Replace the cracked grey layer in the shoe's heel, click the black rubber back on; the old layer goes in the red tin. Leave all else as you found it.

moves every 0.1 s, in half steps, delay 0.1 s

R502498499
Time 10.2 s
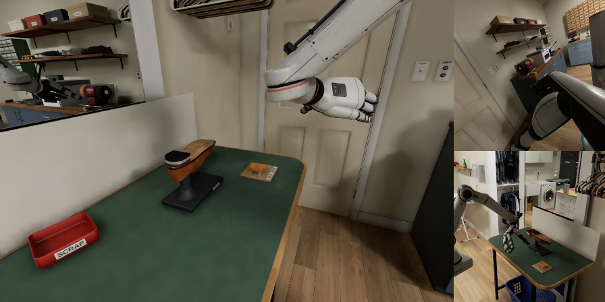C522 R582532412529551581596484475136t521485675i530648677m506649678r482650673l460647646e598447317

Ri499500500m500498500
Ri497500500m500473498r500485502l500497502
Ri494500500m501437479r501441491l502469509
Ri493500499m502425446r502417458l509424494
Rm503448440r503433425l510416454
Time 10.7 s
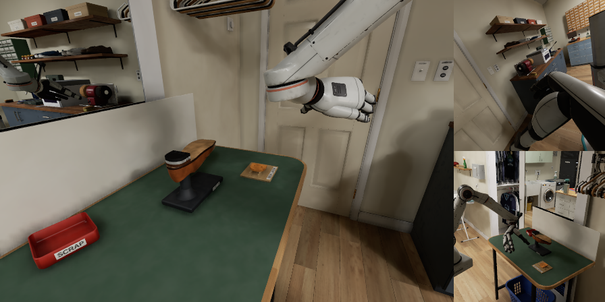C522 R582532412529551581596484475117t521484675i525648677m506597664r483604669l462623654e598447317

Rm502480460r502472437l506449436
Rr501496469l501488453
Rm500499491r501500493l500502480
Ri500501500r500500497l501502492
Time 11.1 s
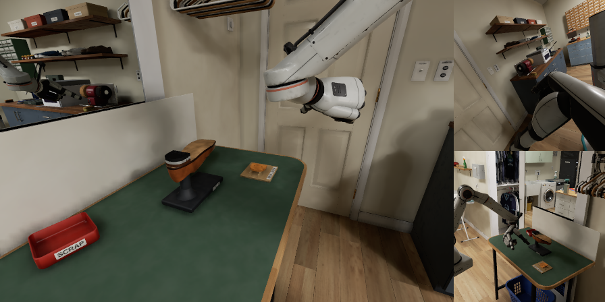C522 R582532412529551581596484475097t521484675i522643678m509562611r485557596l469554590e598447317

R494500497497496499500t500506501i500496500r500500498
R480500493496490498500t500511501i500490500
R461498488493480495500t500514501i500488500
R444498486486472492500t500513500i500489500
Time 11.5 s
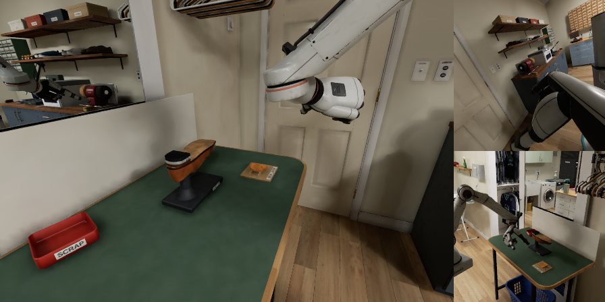C522 R578532412526552581597483481083t522494677i522635678m509562606r486557594l470556585e598447315

R436498484482468492500t500512500i500489500
R434498485482468492500t500511500i500495500
R437494486482468492500t500505500i500496500
R440494488480468493500t500501500
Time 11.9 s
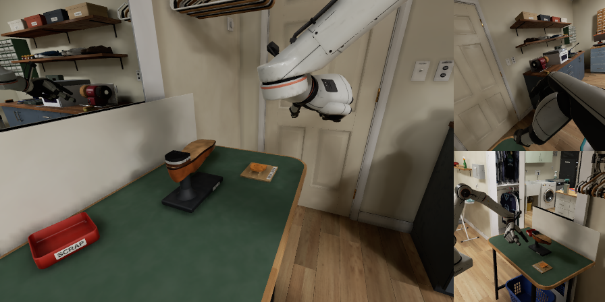C522 R563533408511561578597475506063t522509677i522624678m509562606r486557594l470556585e599445310

R440494488479468491500t500510500i500488500m500500497r500501498l500500498
R440494488479468491500t499502500i499500500m500500499r500501500l501500500
R441494490480468493500r500500501l500500501
R446494490481466495500t500496500l500500501
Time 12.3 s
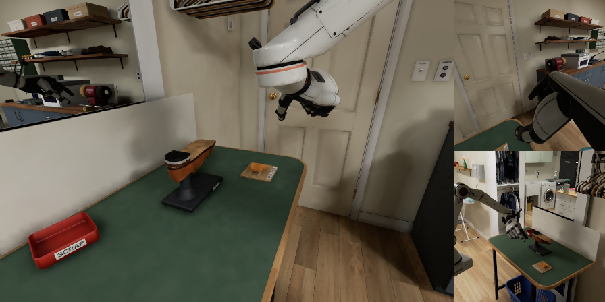C522 R549532405498573569590472532055t521514677i521619678m509562604r486557593l470556584e601444307

R448494490481466495500m500500501
R448494490481466495500
R449496492481466495500
R450494494483466494500
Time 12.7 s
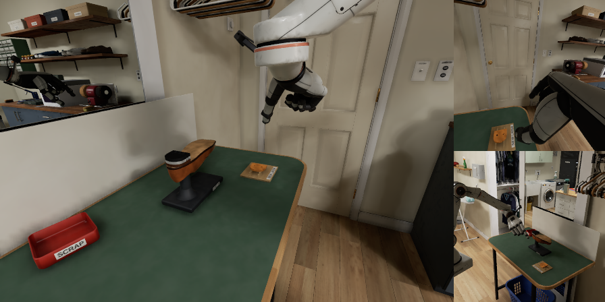C522 R536532403486582555578474557060t521511677i521622678m509562605r486557594l469556585e605442305

R452494493483466494500
R452496493482466497500
R455498494483466498500
R456498495485466497500
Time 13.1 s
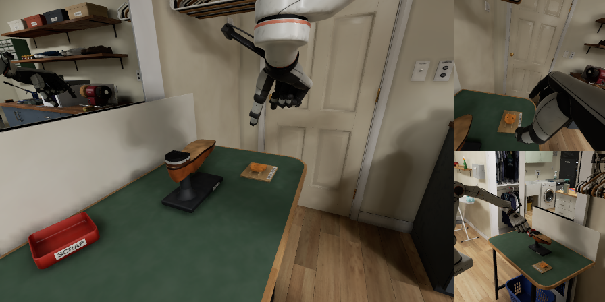C522 R524532400478589539559480578060t521511677i521622678m509562605r486557594l469556585e607441304

R456498495485464497500
R456498495485464497500
R458500494486464499500
R456500495486464499500
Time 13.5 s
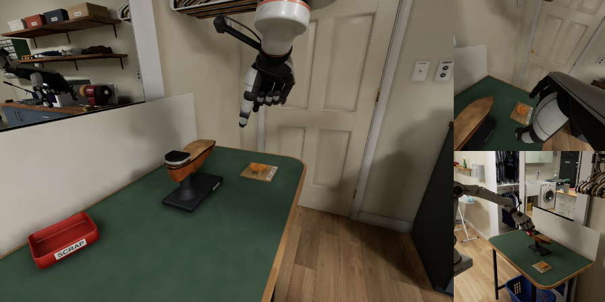C522 R513532398473594522536488593060t521511677i521622678m509562605r486557594l469556585e608441305

R459502496487464501500
R460502498488464500500
R460504495488464500500
R459504496489464501500
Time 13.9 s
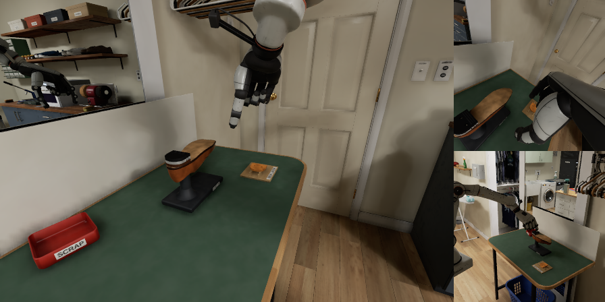C522 R503533396471596505509497600060t521511677i521622678m509562606r486557594l469556585e607442308

R459506496490462503500
R460506495490462503500
R460506495493462504500
R461508497493464504500
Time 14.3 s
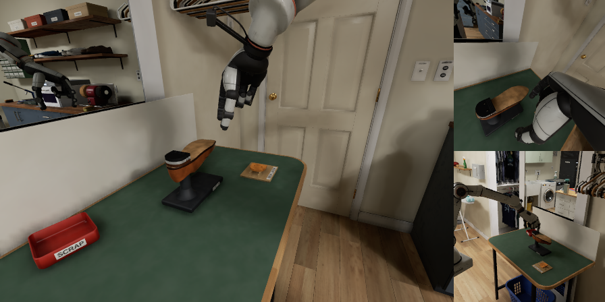C522 R494535394471595490480504598060t521511677i521622678m509562606r486557594l469556585e604444312

R460508495493462504500
R460510495496462505500
R460512495497462506500
R460512495497464506500
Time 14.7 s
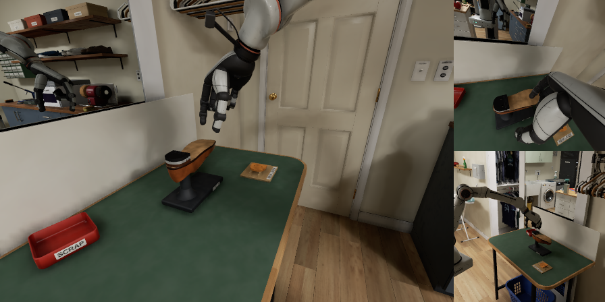C522 R484537393475594479453507588060t521511677i521622678m509562606r486557594l469556585e598448318

R462512494497464506500
R464514493498464508500
R464516493500464509500
R463518491500462509500
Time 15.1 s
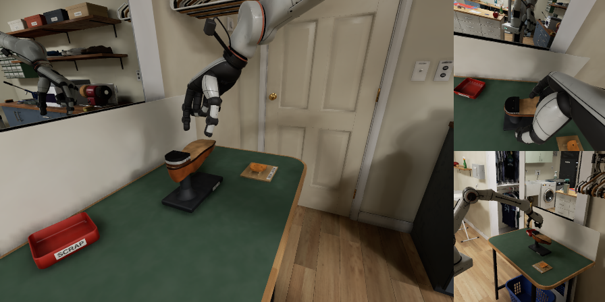C522 R476540391479593472430506571060t521511677i521622678m509562606r486557594l469556585e592454325

R467520491502464508500
R474520494502468508500
R479516496502474508500
R486512496501482506500
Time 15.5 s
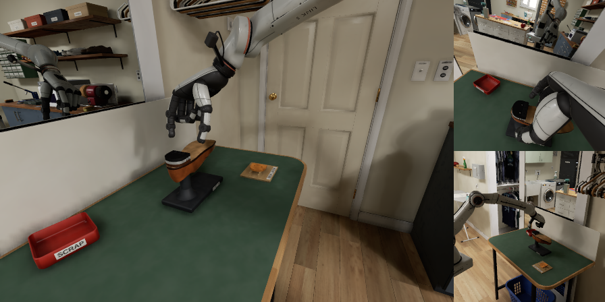C522 R468545390483593469414501550060t521511677i521622678m509562606r486557594l469556585e586461332

R494506497500490504500
R499502498501494502500
hold
R501498497
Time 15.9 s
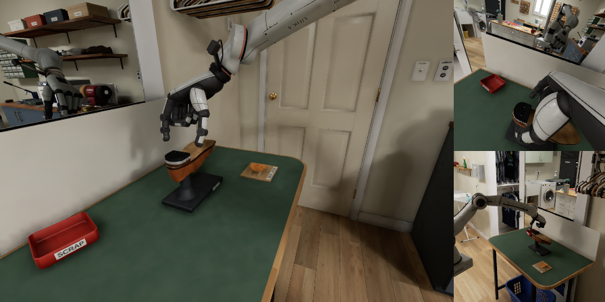C522 R467546389483594469410498543060t521511677i521622678m509562606r486557594l469556585e585463333

hold
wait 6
R503496498
R505496497
hold
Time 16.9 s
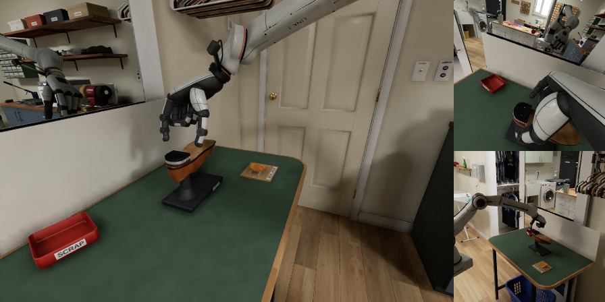C522 R467546389483593469410498543060t521511677i521622678m509562606r486557594l469556585e585462333

hold
R499500498t500501500
R495512503t500504500i500496500
R491526508
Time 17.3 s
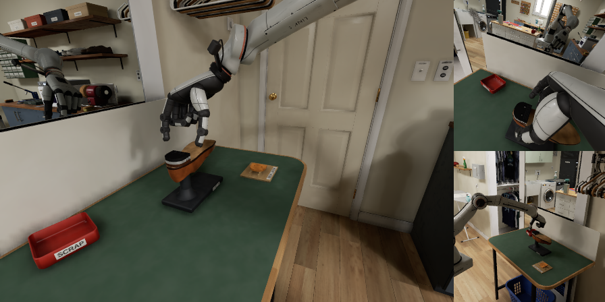C522 R467546389483593469410498543059t521511677i521622678m509562606r486557594l469556585e585463333

R488538511498502501500t500501500i501500500
R488542511t500509500i501493500m500500498r500500498l501500498
R492536507t500501500i500499500m500501500r500500499l501500500
R498524501t500508500i500492500m500500498r500500498l500500499
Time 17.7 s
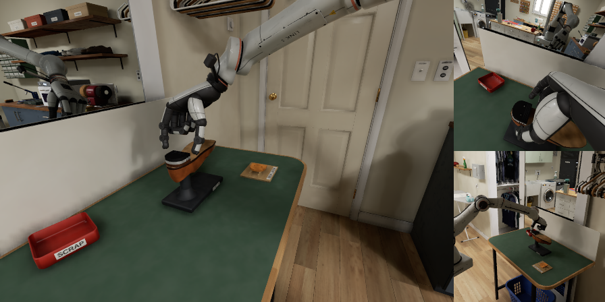C522 R464555392483593468410499544049t522518677i522616678m509562604r486557593l470556584e581468337

R502512499t500501500i500498500m500500501r500500501l500500501
R502504499t500506500i500493500
Rt500510500i500490500
Rt500511500i500488500
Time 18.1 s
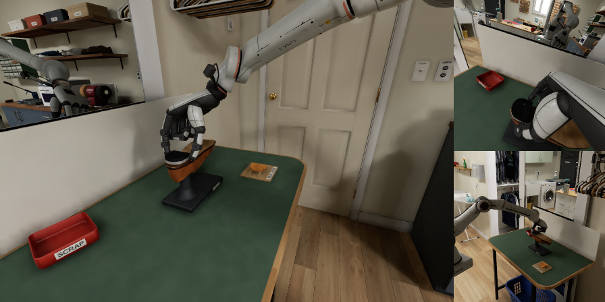C522 R463558392483593468410498544042t522523677i522610678m509562605r486557594l470556585e581469337

Rt500503500i500499500
Rt500506498i500491498m500500499r500500499l501500499
Rt501518496i502479495m500500496r500500496l501500496
Rt502529493i503468492m500500495
Rt502530493i504468492m500500495r500500496l501501496
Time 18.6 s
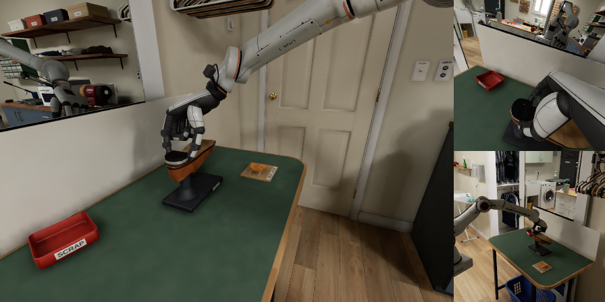C522 R463558392483593468410498544034t521528676i521605678m509562602r486557591l470556582e581469337

Rt502531493i504468492m500500496r500500496l501501496
Rm500500496r500500496
R503492498m500500496r500501496l500501497
R503488498m500500496r500501496l500501497
